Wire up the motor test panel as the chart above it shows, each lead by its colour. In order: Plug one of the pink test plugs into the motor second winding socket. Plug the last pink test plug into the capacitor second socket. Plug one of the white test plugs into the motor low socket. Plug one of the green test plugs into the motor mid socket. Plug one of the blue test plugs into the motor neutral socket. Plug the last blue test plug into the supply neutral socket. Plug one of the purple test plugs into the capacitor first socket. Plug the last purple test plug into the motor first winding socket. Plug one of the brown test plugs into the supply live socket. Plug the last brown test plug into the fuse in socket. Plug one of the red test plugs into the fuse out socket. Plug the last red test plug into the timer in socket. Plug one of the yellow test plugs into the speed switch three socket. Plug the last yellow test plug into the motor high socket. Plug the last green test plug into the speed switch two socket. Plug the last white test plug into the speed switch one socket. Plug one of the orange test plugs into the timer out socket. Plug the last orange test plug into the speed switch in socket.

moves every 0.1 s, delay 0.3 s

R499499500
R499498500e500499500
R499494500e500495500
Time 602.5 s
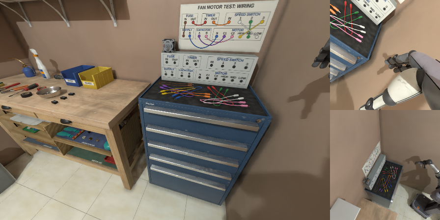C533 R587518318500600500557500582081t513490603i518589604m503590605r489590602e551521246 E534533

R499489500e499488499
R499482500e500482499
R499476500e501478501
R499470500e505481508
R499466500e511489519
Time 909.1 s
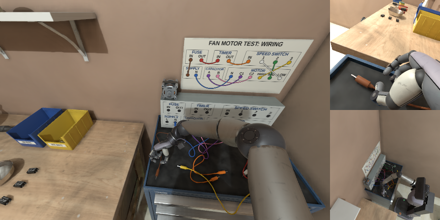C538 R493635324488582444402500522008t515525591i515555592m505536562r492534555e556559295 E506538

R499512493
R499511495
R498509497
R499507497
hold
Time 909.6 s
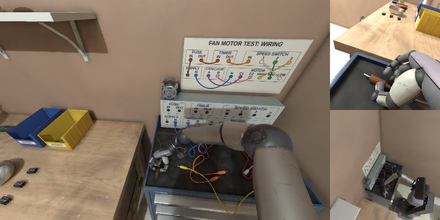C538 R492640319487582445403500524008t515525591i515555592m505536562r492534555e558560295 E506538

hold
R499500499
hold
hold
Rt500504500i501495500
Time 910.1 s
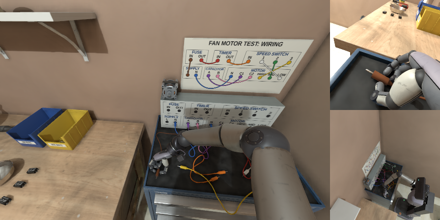C538 R492642318487582445403500524008t515525591i515555592m505536562r492534555e558561295 E506538

hold
Ri500495500
Rt499500500i500495500
Rt500500499i500497499
Rt500506496i501492496m500500498r500500498
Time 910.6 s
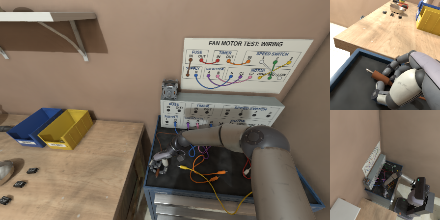C538 R492642318487582445403500524003t515527591i516551592m505536562r492534555e557561295 E506538

Rt501513493i502488492m500500497
Rt501512494i502489493r500500497
R499498499t501509496i501491495m500500497
R499495499i498492496r500500498
R499490499t502507497i498493497m500500497r500500498
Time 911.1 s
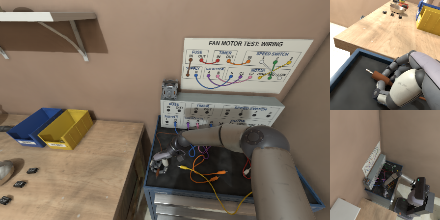C538 R492642318487582445403500524001t514528590i518547591m505536560r492534554e557561295 E506538

R499485500t502506498i500494497r500500498
R499480500i500494497m500500497r500500498
R499476499r500500498
R500478499m500500498r500500498
R500485499
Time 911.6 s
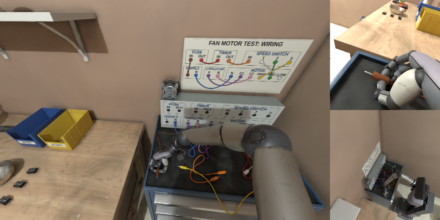C538 R492639318487582445403500524001t514528590i517548592m505537556r492534550e558558294 E506538

hold
Rm500501499r500501499
R499499499
hold
R498498499
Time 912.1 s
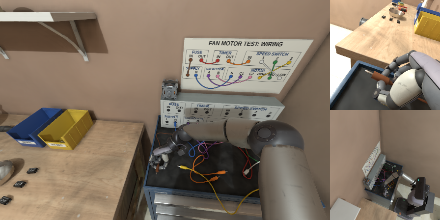C538 R492633318487582445403500524001t514528590i516548592m505537554r492534548e558554293 E506538

R492487501500503501500r499501499
R484474503500506502500
R475460505499510503500
R467452507498512503500
R460448511497514503500
R455448514496515503500
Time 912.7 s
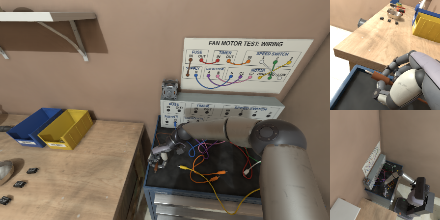C538 R489628319483582445404499528002t514528590i516548592m505538553r491536547e558551291 E506538

R452450517494516503500
R450453519493516503500
R448456521492515504500
R447458522492514505500t501507497i501493496
R446460523491511507500t501509496i501492495
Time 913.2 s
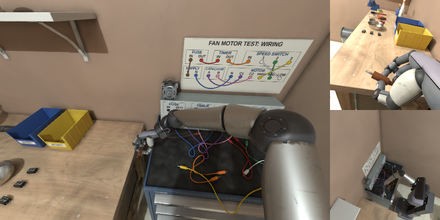C538 R474609324470579446411498545002t514528590i516548592m505538553r491536547e552543289 E506538

R446460524491509509500t501510495i501490494
R447459523490507512500t501511495i502489494
R453456519490506513500t501512494i502488493
R471450507491505512500t502514493i503487492
R493444494494505509500
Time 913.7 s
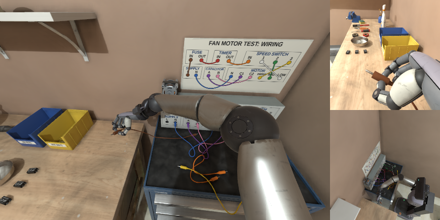C538 R452591334455569443421498561002t514528590i515547591m505538553r491536547e537544291 E506538

R518443481497506506500t502512495i501489494
R536448472498508504500t502507497i501493497m500501499e548450472
R548455467499510503500t502506497i501494497
R553461466499512502500t502507497
R556466466499513502500t502509496i502492495
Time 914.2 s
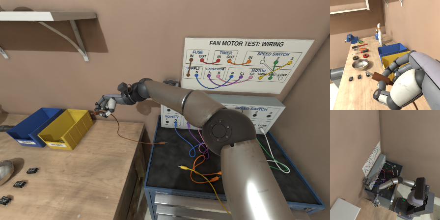C538 R443568335440554441427494568001t513528590i516547592m505538553r491536547e536538287 E506538

R558469466499514504500t502510495i502491494
R560472468501512507500t502511495i502490494
R561474471503508511500t502513494i501489493
R560478476506503514500t502514493i501488492
R556482481507499517500
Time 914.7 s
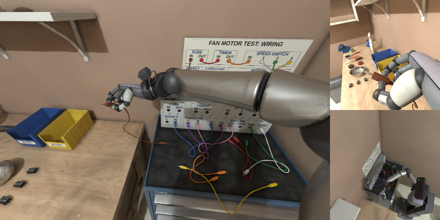C538 R463553324429551451440492579002t514528590i517547592m505538552r491536547e557525272 E506538

R548486487508497516500
R537490491507496514500
R522494495505496509500
Rt503509496i500491495
Rt503505498i500494497
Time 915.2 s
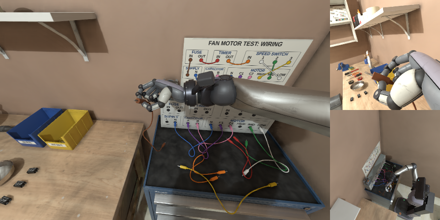C538 R488543314416537460449472581001t513529590i517547591m505538552r491536547e587534257 E506538

Ri500494497
hold
hold
hold
hold
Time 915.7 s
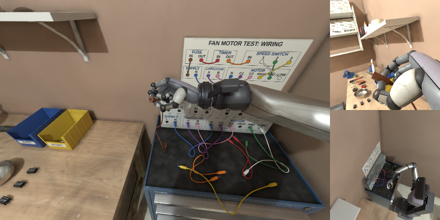C538 R492542313416534458448467579003t514528590i516547592m505538552r491536547e589536257 E506538

hold
hold
hold
R500499499501500501500
R507496498504502504500
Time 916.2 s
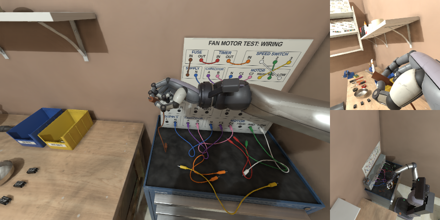C538 R492542313416534458448467579003t514527590i515547592m505538552r491536547e589536257 E506538

R517492497507504507500
R532487496507506509500
R544484495505507509500
R551483495500505509500
R551485495496503509500
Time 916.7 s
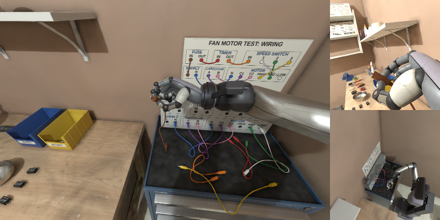C538 R495541312414532461451462578003t514527590i515547592m505538552r491536547e592539255 E506538

R542488496495501509500
R532491497496500509500t500508497i501493496
R519495498t500507498i501494497
hold
Rt501507497
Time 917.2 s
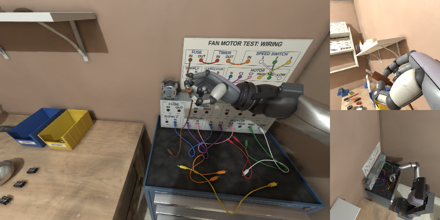C538 R515534311407519468463456581003t514527590i515547592m505538552r491536547e602550244 E506538

hold
hold
hold
hold
R498500500
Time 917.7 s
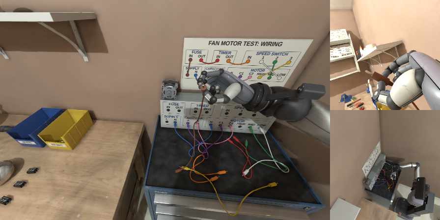C538 R519533310407514467464455582003t514528590i515547592m505538552r491536547e603551243 E506538

R497500500
hold
hold
hold
hold
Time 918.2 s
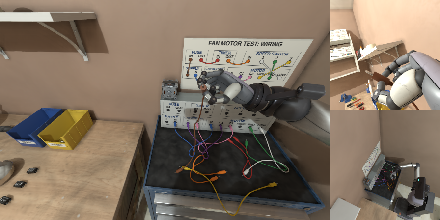C538 R519533310407515467464455582003t514528590i515547592m505538552r491536547e603551243 E506538

R491499503497505499500
R481499507493511498500
R468499511490516498500
R458499515491518499500
R449500518494518498500i502493496
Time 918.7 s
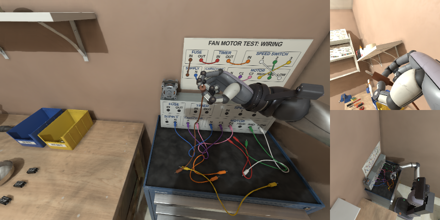C538 R518533311406514469466457583003t514528590i515547592m505538552r491536547e602550242 E506538

R446502520497518498500t501509496i502492495
R450503519497519496500t501510495i501491494
R458504516495520495500t502511495i501490494
R468502512494520495500t502513494i502489493
R475501508494518496500t503514493i503488492
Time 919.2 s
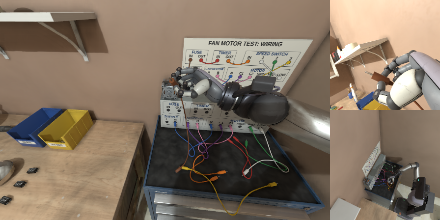C538 R500533319401515492487466593002t513528590i517547592m505538552r491536547e598546252 E506538

R485500505496513498500t502510496i502491495
Rt502506498i501494497
R497500501499503500500
Ri499494497
Rt502506497
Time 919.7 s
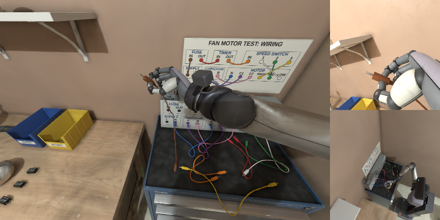C538 R489534324403520513507473596002t513528590i516547591m505538552r491536547e593543259 E506538

hold
hold
hold
hold
hold
